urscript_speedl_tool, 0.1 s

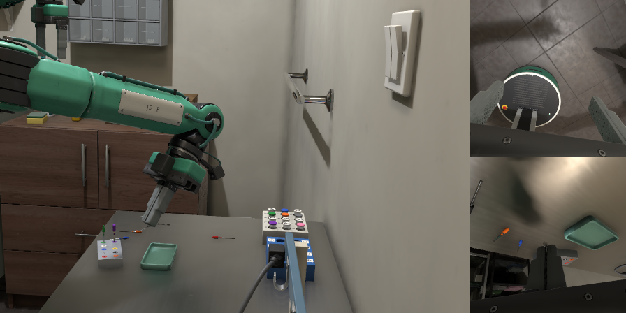R -138 346 932, -38 80 -46, 75 -2 -66, 1. L -474 86 1427, 0 100 0, 68 0 -74, 110. Camera 392, 1 23 97, 100 -4 0

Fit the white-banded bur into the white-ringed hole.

speedl(in_tool([-0.139, -0.011, -0.006, -0.06, 1.30, 0.11]), a=5) # right
rq_move(254) # right
speedl(in_tool([-0.004, -0.004, -0.001, 0.00, 0.00, 0.00]), a=5) # left
rq_move(0) # left
